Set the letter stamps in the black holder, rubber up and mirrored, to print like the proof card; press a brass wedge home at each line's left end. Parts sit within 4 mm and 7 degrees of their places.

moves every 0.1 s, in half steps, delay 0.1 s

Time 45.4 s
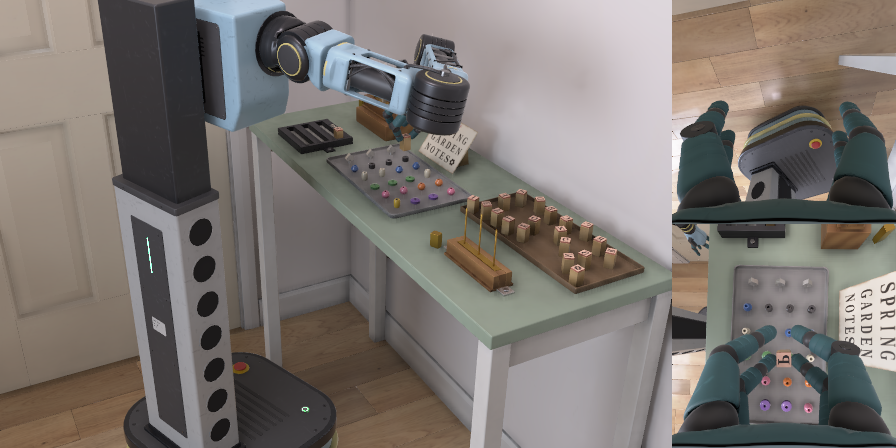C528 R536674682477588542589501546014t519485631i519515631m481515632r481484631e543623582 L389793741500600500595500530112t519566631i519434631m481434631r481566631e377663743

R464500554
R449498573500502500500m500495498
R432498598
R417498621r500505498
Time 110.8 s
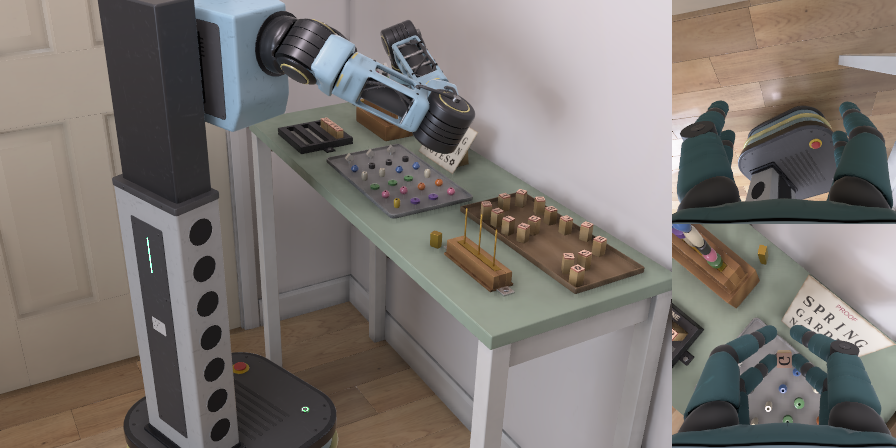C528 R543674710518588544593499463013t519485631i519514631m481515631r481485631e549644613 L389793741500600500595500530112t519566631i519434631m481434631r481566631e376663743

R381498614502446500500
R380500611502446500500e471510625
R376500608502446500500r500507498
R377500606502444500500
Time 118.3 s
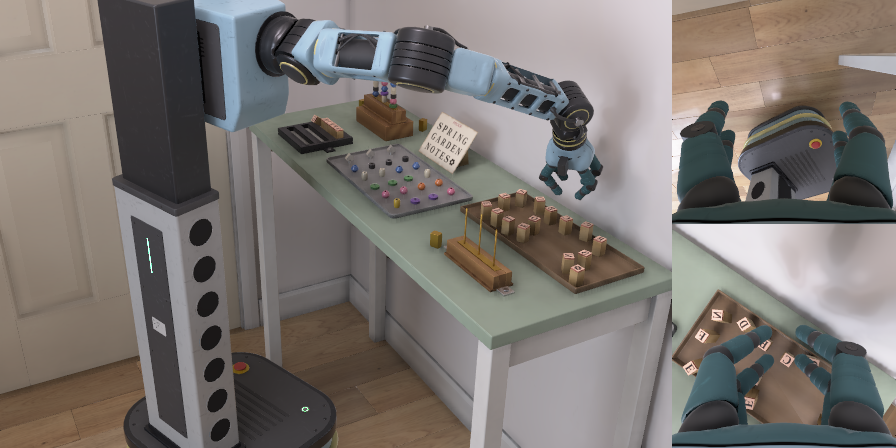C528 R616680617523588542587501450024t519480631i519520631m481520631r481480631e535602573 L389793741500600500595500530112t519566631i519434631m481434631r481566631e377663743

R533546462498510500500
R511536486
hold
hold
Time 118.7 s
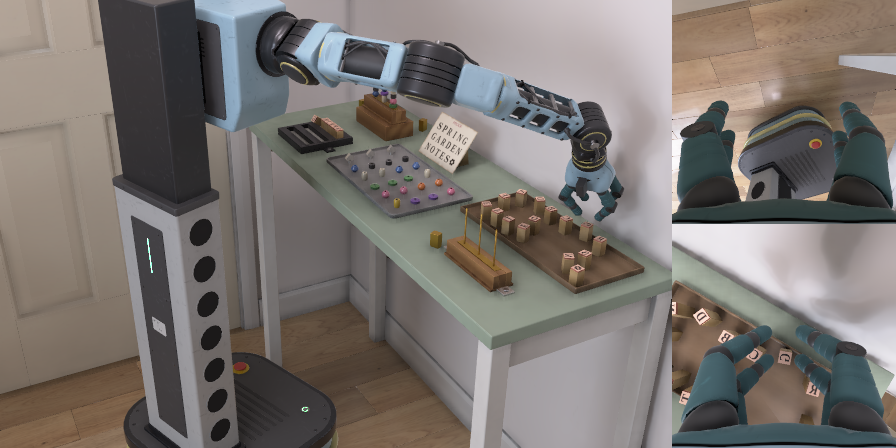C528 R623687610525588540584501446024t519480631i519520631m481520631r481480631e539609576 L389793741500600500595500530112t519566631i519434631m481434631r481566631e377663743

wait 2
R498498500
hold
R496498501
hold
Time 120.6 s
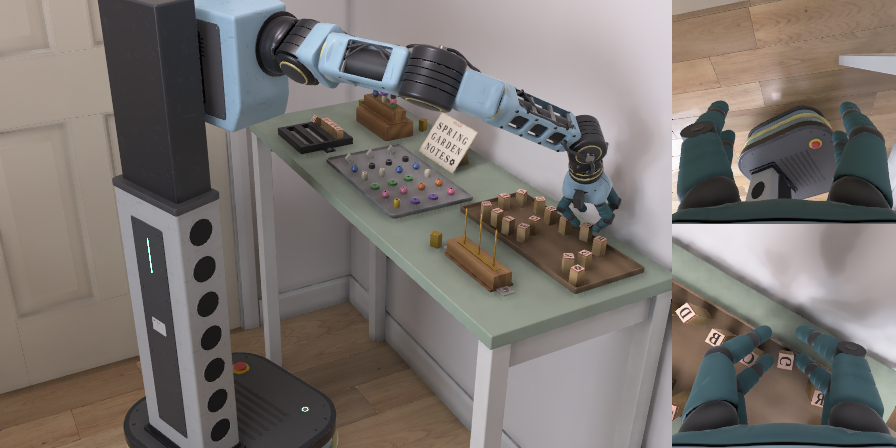C528 R622692611526588540584500446024t519480631i519520631m481520631r481480631e540611577 L389793741500600500595500530112t519566631i519434631m481434631r481566631e377663743

Ri500495500m500496500
Rt500502499i500496499m500496499r500504499
Rt500507497i500489496m500489496r500511496
R498490500t500511495i500483492m500482492r500518492
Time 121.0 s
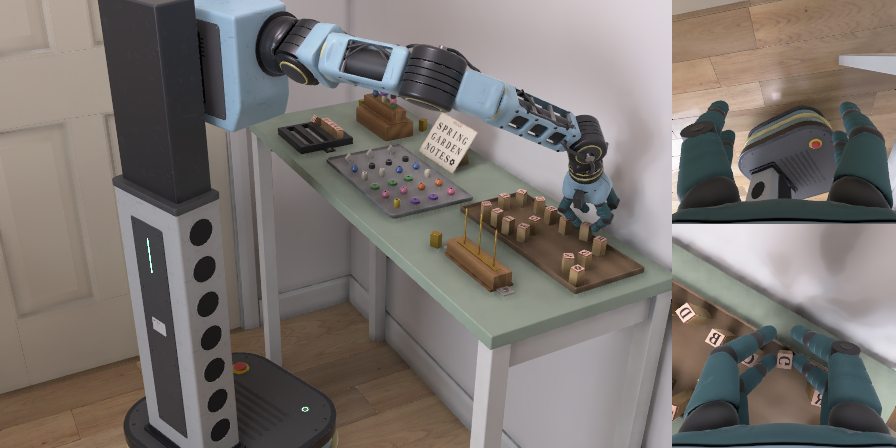C528 R622692611526588540584500446013t519485631i519514631m481517631r481484631e540611577 L389793741500600500595500530112t519566631i519434631m481434631r481566631e377663743

R498480500m500483493r500517493
R498466500t500504499i500493497m500485494r500515494
R498456500t500493503i500510504m500499501r500499501
R498452500
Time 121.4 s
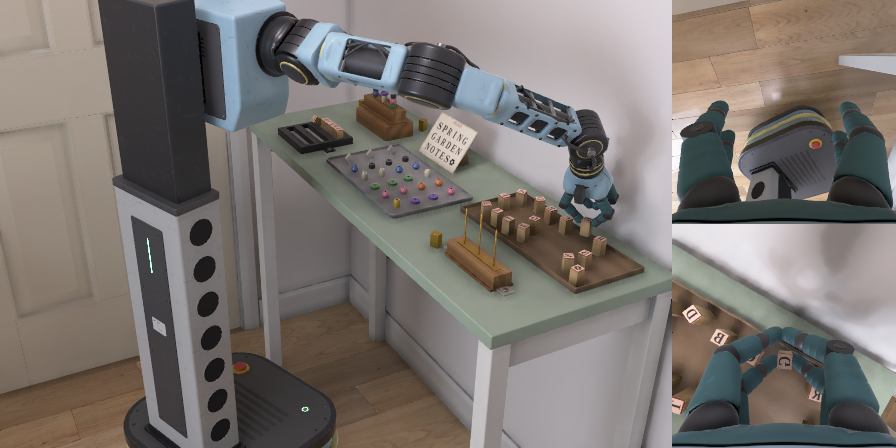C528 R622689610526588540584500446000t519492628i519505627m481515630r481486630e539610576 L389793741500600500595500530112t519566631i519434631m481434631r481566631e377663743

R496454499t500494503
R496468499500498500500
Ri500502501m500497500
R498494500r500502500
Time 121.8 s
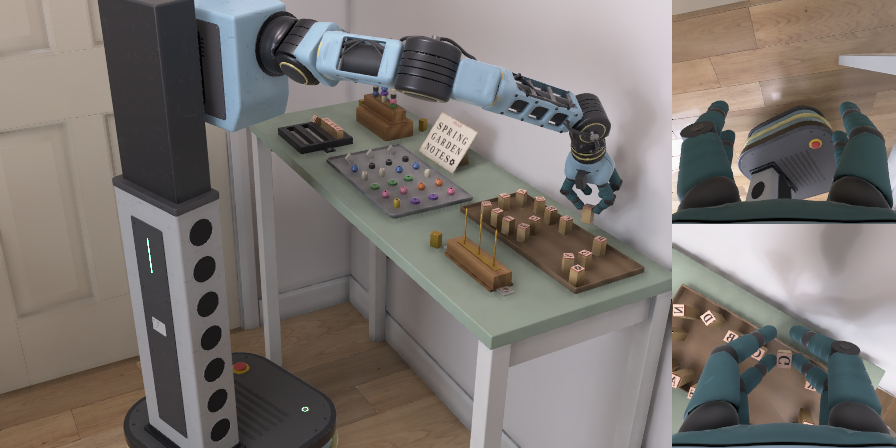C528 R622682610526588540584500446013t519485631i519514630m481516632r481484632e537607575 L389793741500600500595500530112t519566631i519434631m481434631r481566631e377663743

hold
Rm500497499
Rr500503499
R496496501m500497499
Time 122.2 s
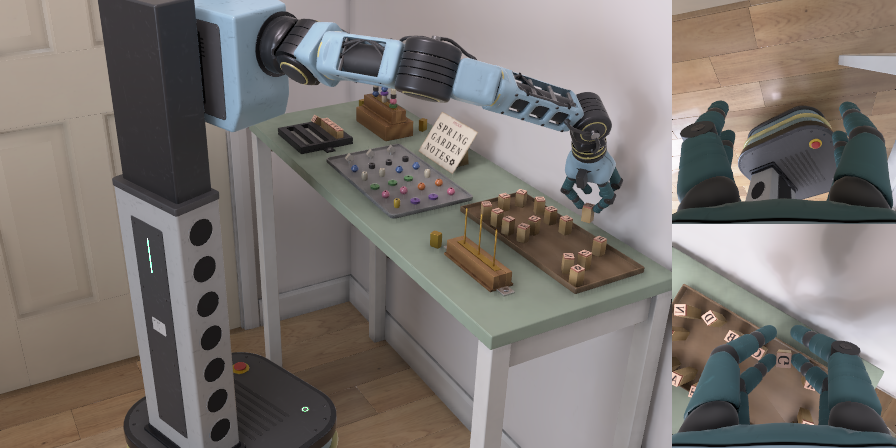C528 R622682610526588540584500446014t519485631i519515631m481515632r481484632e538607575 L389793741500600500595500530112t519566631i519434631m481434631r481566631e377663743

R490480506500494500500m500497499r500504499
R480462516500484500500
R457454538500462500500m500496498r500504498
R432458561500442500500
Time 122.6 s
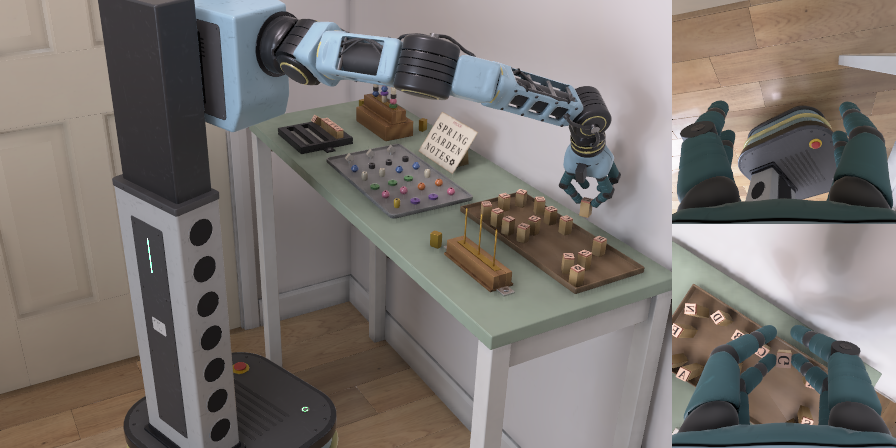C528 R620679612523588541587500451014t519485631i519515631m481515632r481484632e537606574 L389793741500600500595500530112t519566631i519434631m481434631r481566631e377663743

R409470581500422500500r500505498
R394482592500410500500
R387492596502402502500
R387496596502400502500
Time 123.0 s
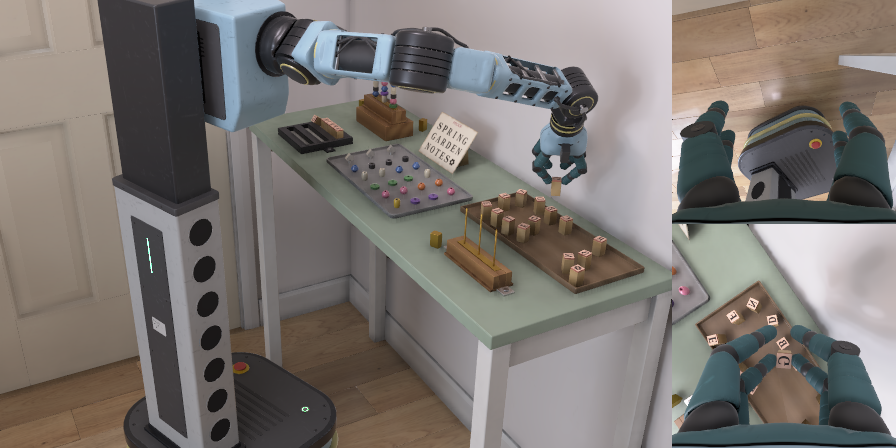C528 R605674626504588546600499493013t519485631i519515631m481515631r481484631e535603573 L389793741500600500595500530112t519566631i519434631m481434631r481566631e377663743

R387500596502400502500
R388498594502400502500m500495498r500505498
R388498594502400502500
R388498592502402502500r500506498
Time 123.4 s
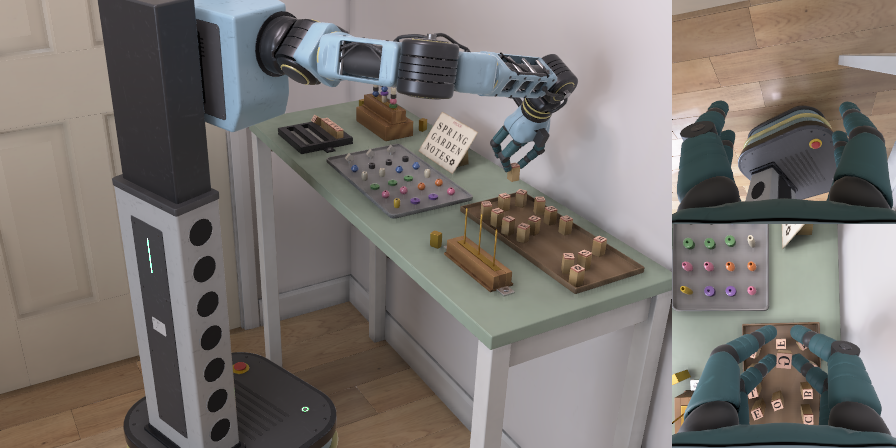C528 R586674642477588541587499550013t519485631i519515631m481515631r481485631e537606575 L389793741500600500595500530112t519566631i519434631m481434631r481566631e377663743

R388498592500402502500
R390498591500402502500
R392498591500402500500
R393498589502402500500e546568592
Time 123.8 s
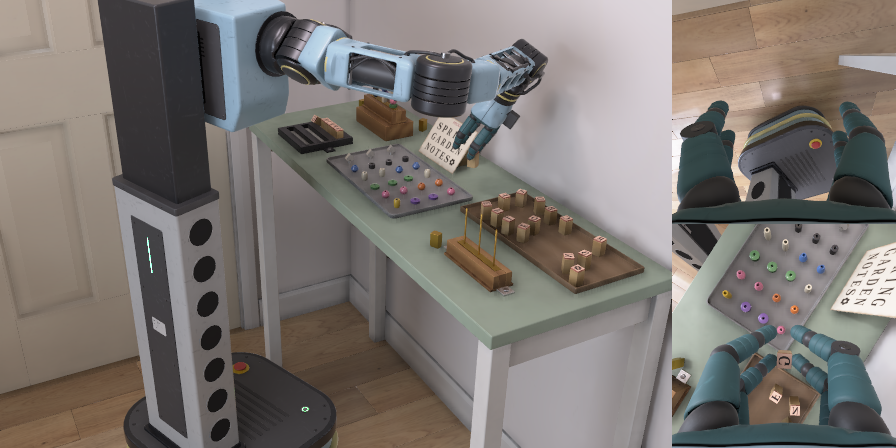C528 R566674657458588521545500589013t519485631i519515631m481515631r481485631e544616582 L389793741500600500595500530112t519566631i519434631m481434631r481566631e377663743

R393498589502402500500m500494499e541568605
R395498588500402502500e537562623
R397498588500404502500m500494498
R399498589500404500500r500506499e522536644
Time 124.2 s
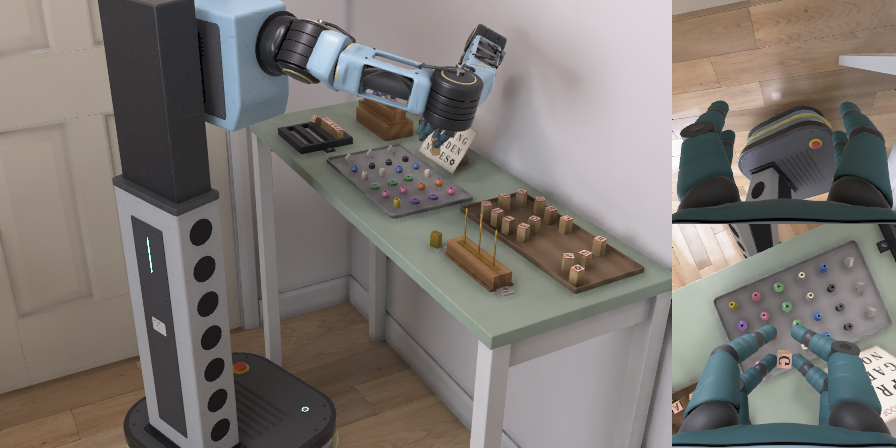C528 R548674672453588494488500599013t519485631i519515631m481515632r481485631e551628599 L389793741500600500595500530112t519566631i519434631m481434631r481566631e377663743

R399498591500404500500m500493498e517504649
R399498589500402500500e511470656
R401498589500404500500r500507498e500448660
R401498587502404500500e484434660
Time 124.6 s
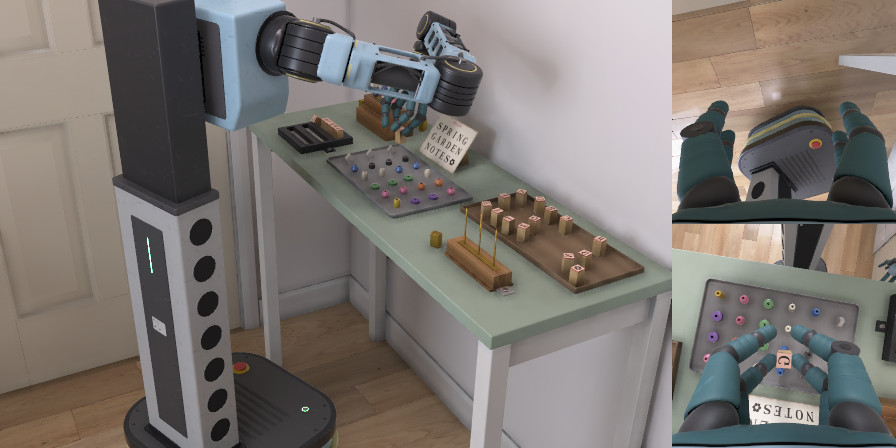C528 R531674687464588469435500576013t519485631i519515631m481515632r481485632e555631625 L389793741500600500595500530112t519566631i519434631m481434631r481566631e377663743

R403498590502404500500e463424662
R405498590502404500500m500493497e441418661
R404498592502404500500r500507497e415418656
R406500592502404500500e397438644
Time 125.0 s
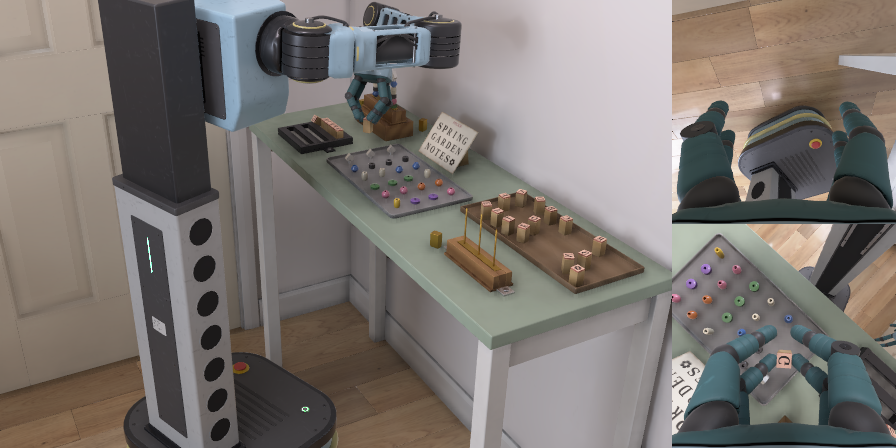C528 R515674703486587453404500528013t519485631i519515631m481515631r481485632e550619653 L389793741500600500595500530112t519566631i519434631m481434631r481566631e376663743

R406504594502404500500e380458632
R406512592502406500500r500507497e372478611
R415532582504418501500e379498588
R430552567504432501500
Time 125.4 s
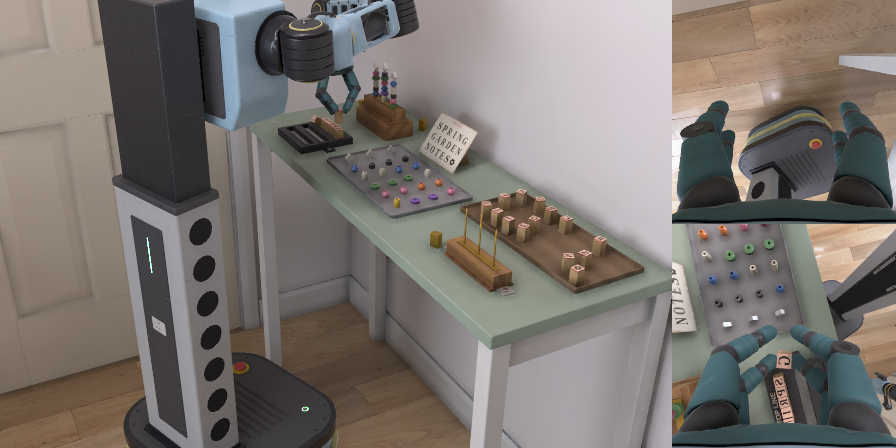C528 R500675719514587452404500472013t519485631i519515631m481515631r481485631e530610677 L389793741500600500595500530112t519566631i519434631m481434631r481566631e376663743

R456560542504456501500r500508497
R477558520m500492497
R493540505
hold
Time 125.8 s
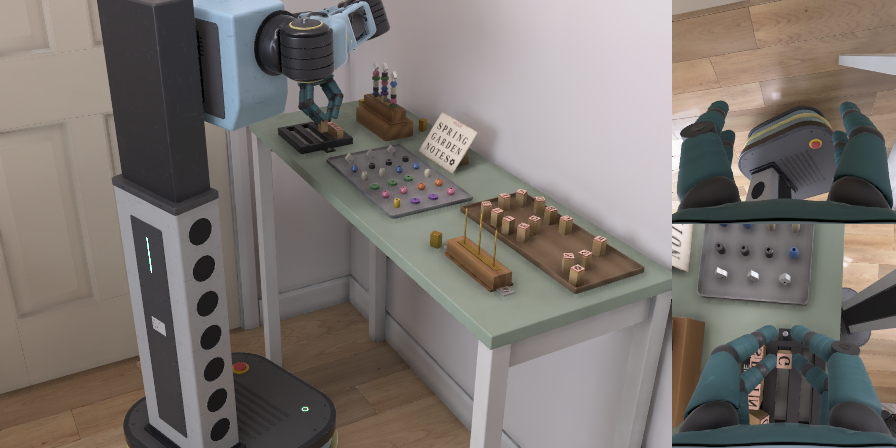C528 R493685727525587458414500449013t519485631i519515631m481515631r481485631e515614685 L389793741500600500595500530112t519566631i519434631m481434631r481566631e376663743

hold
Rr500508498
hold
hold
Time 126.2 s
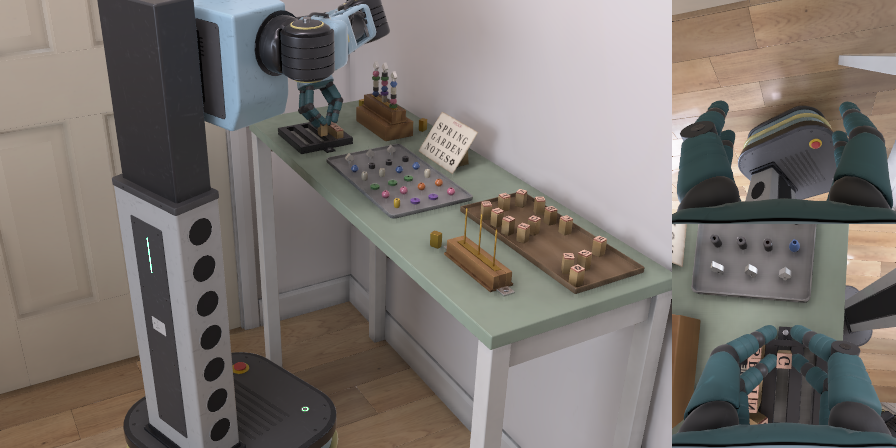C528 R493686727525588459414500449013t519485631i519515631m481515631r481485631e515615685 L389793741500600500595500530112t519566631i519434631m481434631r481566631e376663743

hold
R501500496r500508497
R501500494
Rm500491497
hold
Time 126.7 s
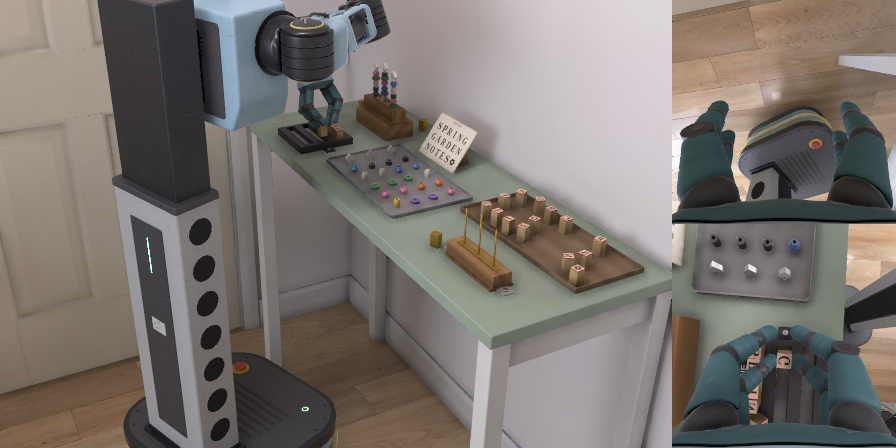C528 R493686727525588459414500449013t519485631i519515631m481515631r481485631e516615685 L389793741500600500595500530112t519566631i519434631m481434631r481566631e376663743

hold
R501504496502500498500
R501510494
R501516494
R501516496500500498500r500509497
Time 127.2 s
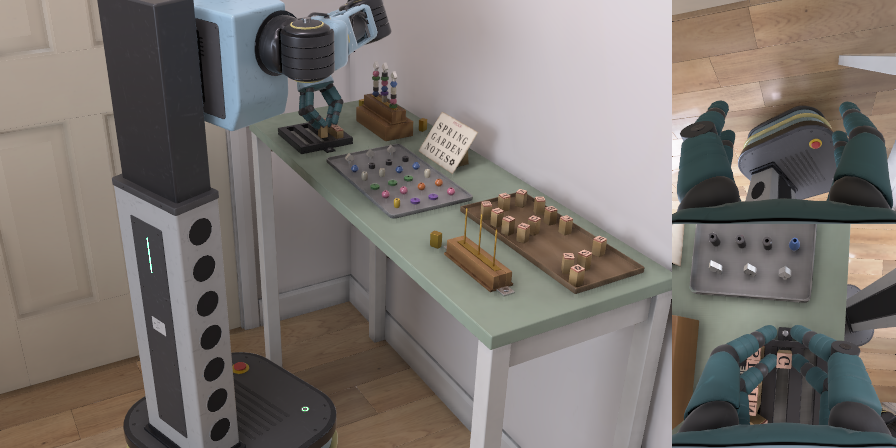C528 R493687726525588459414501449013t519485631i519515631m481515631r481485631e516616685 L389793741500600500595500530112t519566631i519434631m481434631r481566631e376663743

R501514496
R501512494
R502508492
R504506493
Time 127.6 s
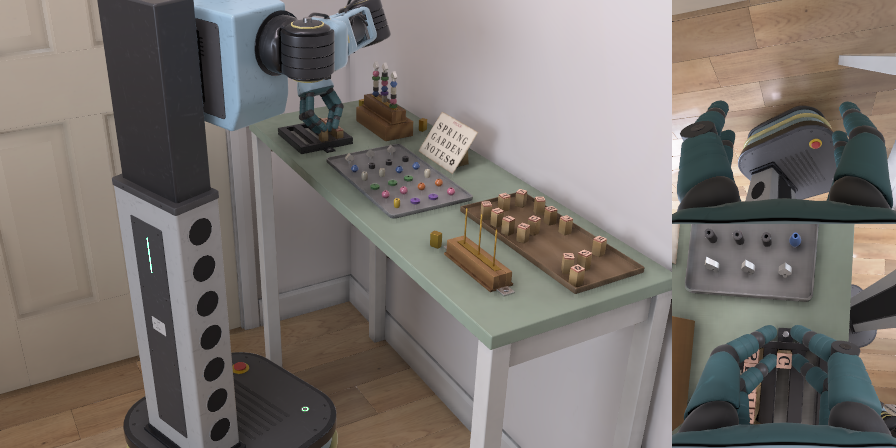C528 R493690726526588459414502449013t519485631i519515631m481515631r481485631e516617685 L389793741500600500595500530112t519566631i519434631m481434631r481566631e376663743

R501506494r500509496
R501508496m500490497
hold
hold
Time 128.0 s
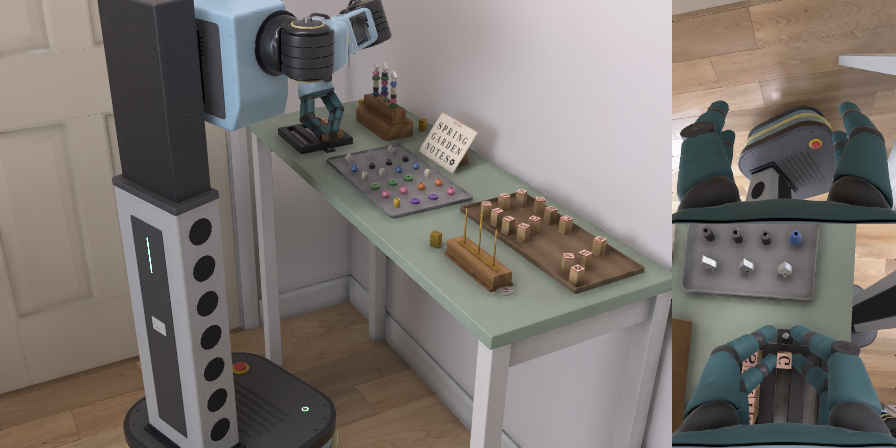C528 R494691725526588459414502449013t519485631i519515631m481515631r481485631e516618685 L389793741500600500595500530112t519566631i519434631m481434631r481566631e376663743

hold
hold
Rt500495500i500505500m500496497r500503498
Rm500497497r500502498
Ri500505500m500498497r500501498
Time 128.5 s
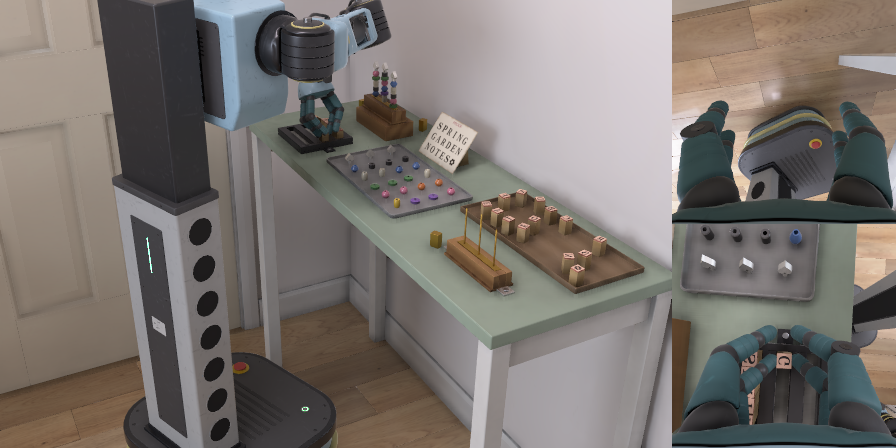C528 R494692725526588459414502449015t519484631i519515631m481515631r481485631e516618685 L389793741500600500595500530112t519566631i519434631m481434631r481566631e376663743

Rm500499498r500501498
Rm500500499r500500499
Rm500501500
R501486496m500501500r500499500
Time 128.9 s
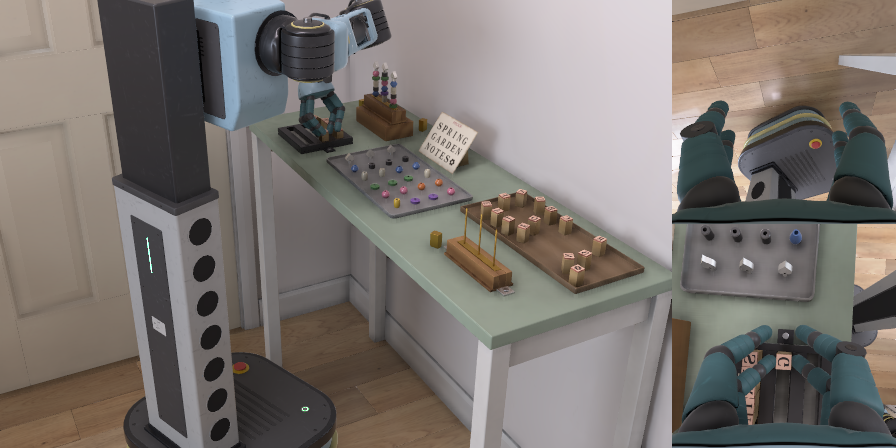C528 R494692725526588459414502449024t519480631i519520631m481516629r481483629e516618685 L389793741500600500595500530112t519566631i519434631m481434631r481566631e376663743

R501464494500502500500m500502500
R512444480500514500500m500502501r500498501
R532436454500536500500m500503502r500498502e563460464
R558444422500562500500r500497502e597464441
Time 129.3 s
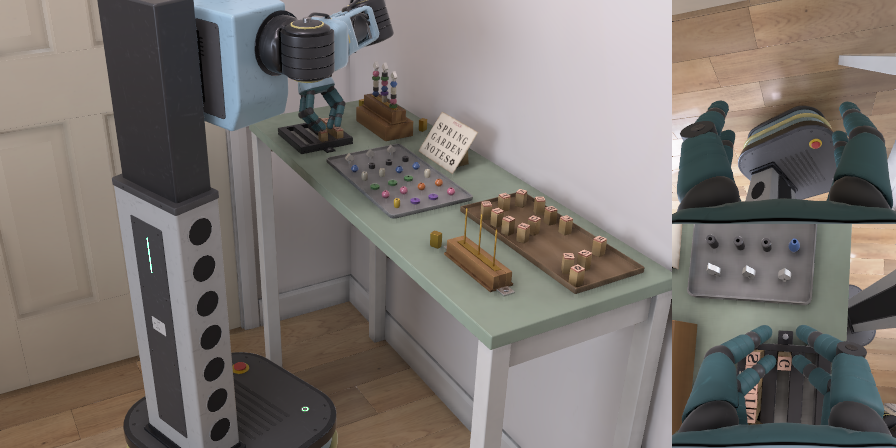C528 R494687725525588459413502451024t519480631i519520631m481517629r481483630e518616684 L389793741500600500595500530112t519566631i519434631m481434631r481566631e376663743

R575460400500582502500r500498501e619470411
R586478388500594502500e624482388
R589490382500598502500e619490366
R589496382498600502500e606496349
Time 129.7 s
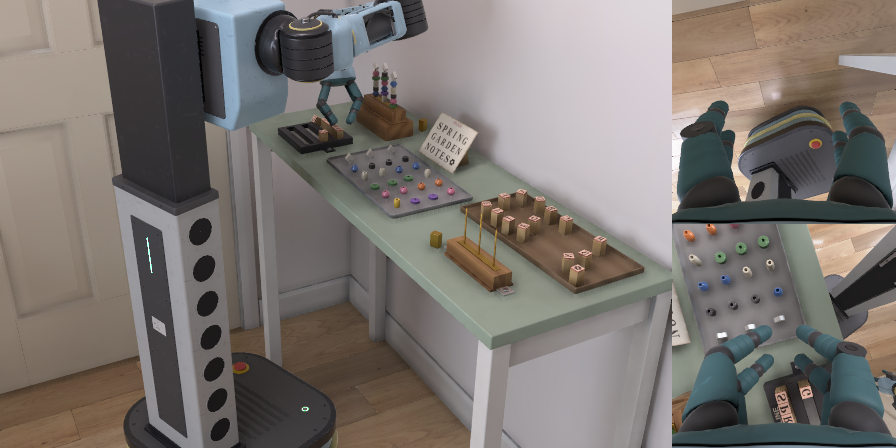C528 R505679710506589454401502490024t519480631i519520631m481520631r481480631e537610671 L389793741500600500595500530112t519566631i519434631m481434631r481566631e377663743

R587498382498600502500e589498335
R588498384498600502500e568496326
R588500384498600502500
R590498386498600502500
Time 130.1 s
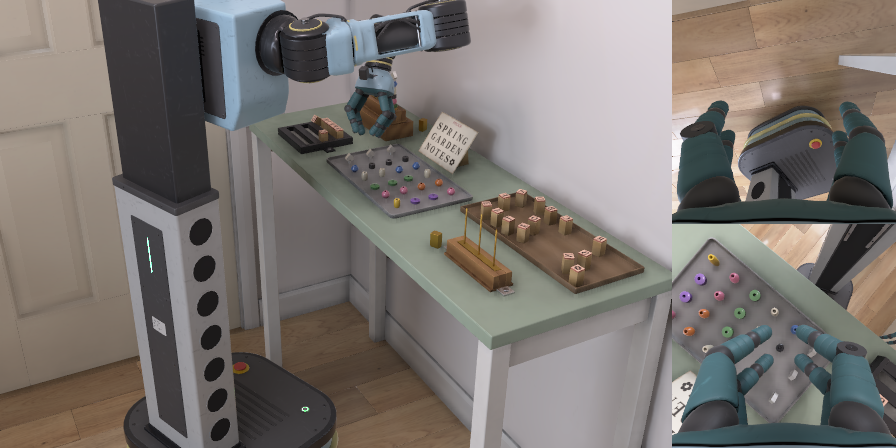C528 R519679691479589459412501547024t519480631i519520631m481520631r481480631e554609643 L389793741500600500595500530112t519566631i519434631m481434631r481566631e376663743

R590500384498600502500
R592500387498598502500
R594502387498598502500
R593502389498598500500
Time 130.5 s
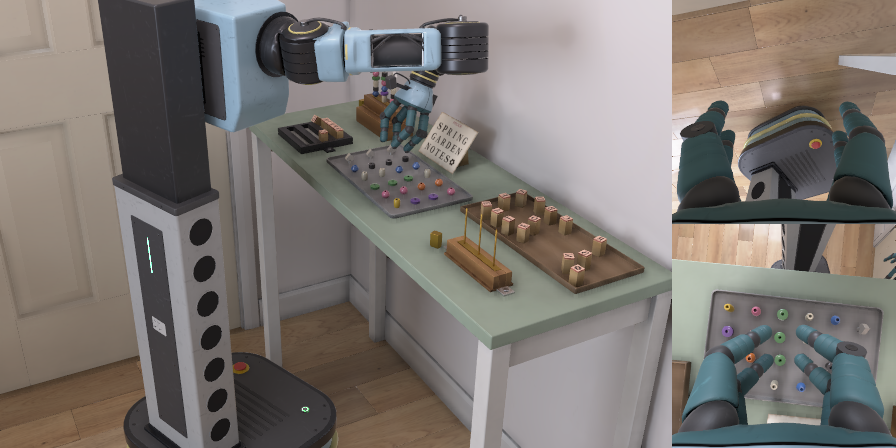C528 R535679672459588478453500588024t519480631i519520631m481520631r481480631e556610610 L389793741500600500595500530112t519566631i519434631m481434631r481566631e376663743

R595502390498600500500
R596500388498600500500
R596500388500598500500
R598502388500598500500
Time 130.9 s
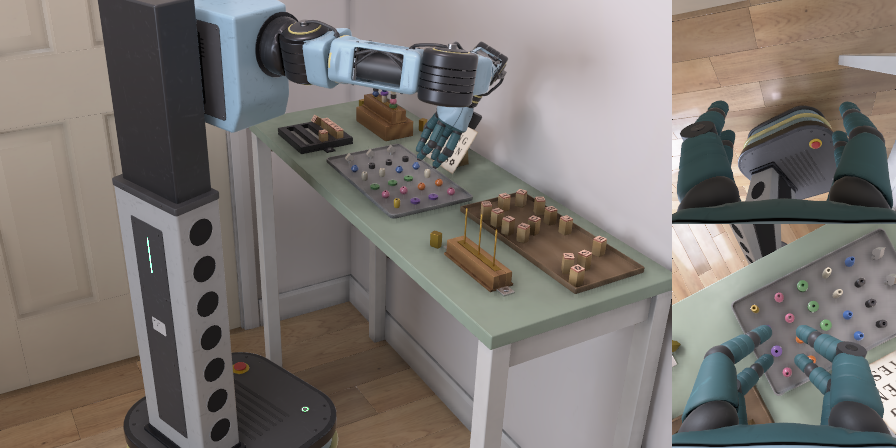C528 R551679654453588505510500600024t519480631i519520631m481520631r481480631e545614584 L389793741500600500595500530112t519566631i519434631m481434631r481566631e376663743

R598504388498598500500e422518424
R595510392498594500500e435522443
R587522402498586500500
R568534423498568498500
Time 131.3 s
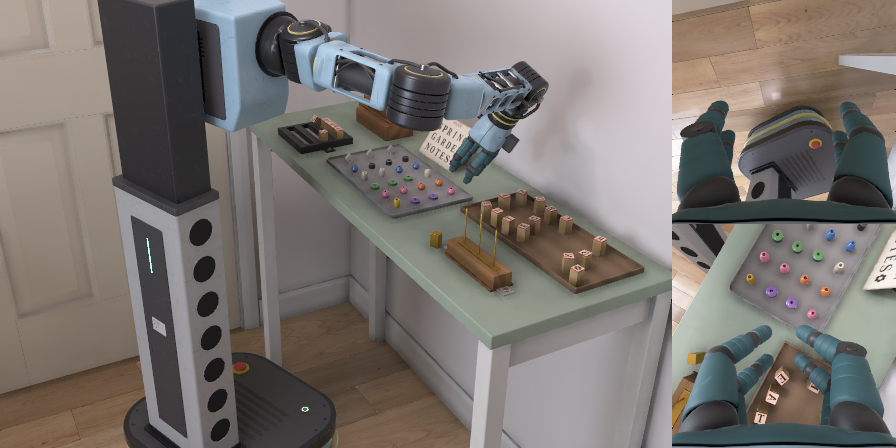C528 R568679636463588530562500578024t519480631i519520631m481520631r481480631e532618570 L389793741500600500595500530112t519566631i519434631m481434631r481566631e377663743

R544544448498546498500
R522540472498524498500
R509526488
hold
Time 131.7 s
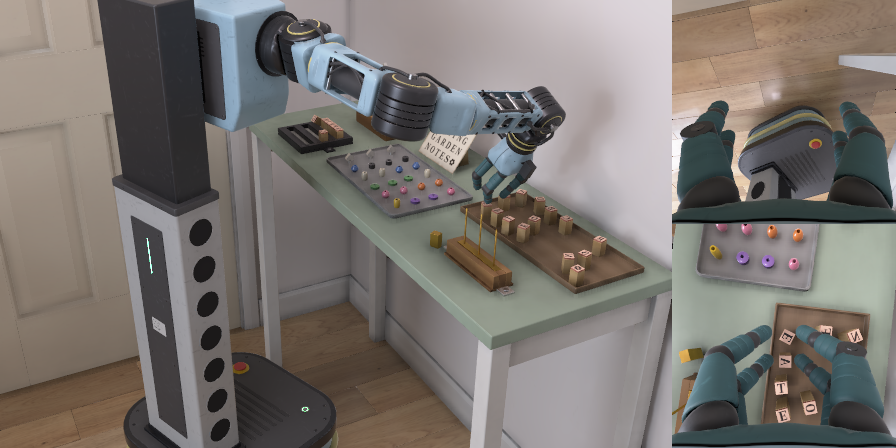C528 R578686626474588540584500555024t519480631i519520631m481520631r481480631e528619566 L389793741500600500595500530112t519566631i519434631m481434631r481566631e377663743

hold
hold
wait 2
R498498502
hold
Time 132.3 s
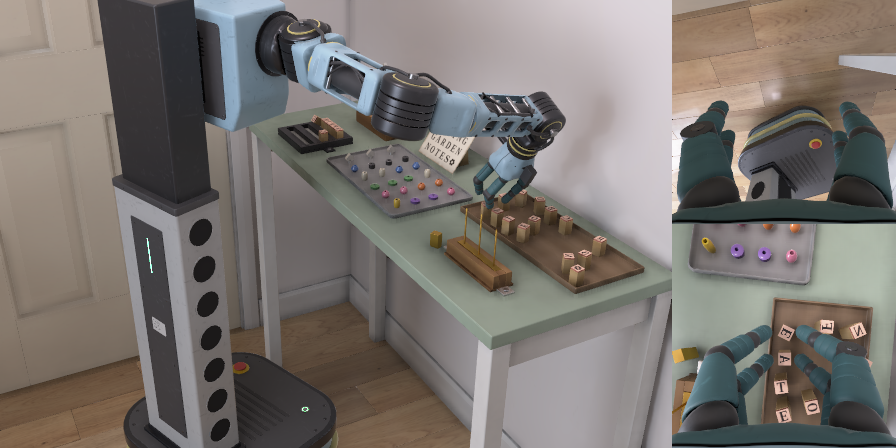C528 R578687626475588540584500554024t519480631i519520631m481520631r481480631e528619566 L389793741500600500595500530112t519566631i519434631m481434631r481566631e377663743

hold
R498500502
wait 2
R498498500
R498502498
R498508498
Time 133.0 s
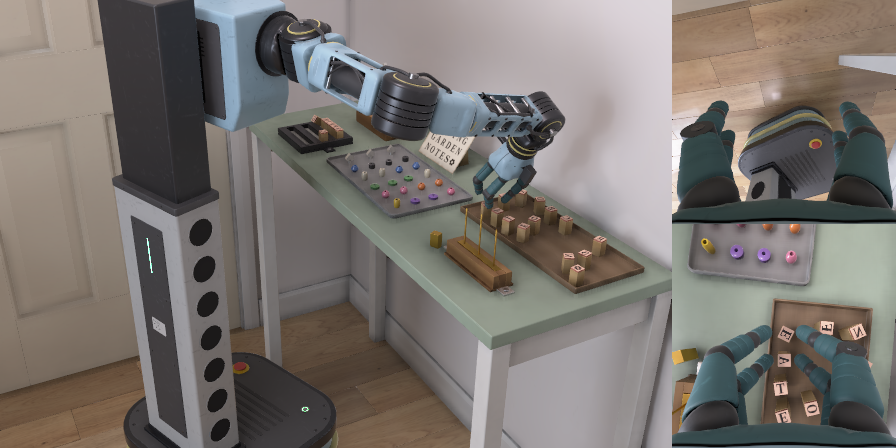C528 R578687626475588540584500554024t519480631i519520631m481520631r481480631e528619567 L389793741500600500595500530112t519566631i519434631m481434631r481566631e377663743

R501516496
R500522498
R500524498
R498520500
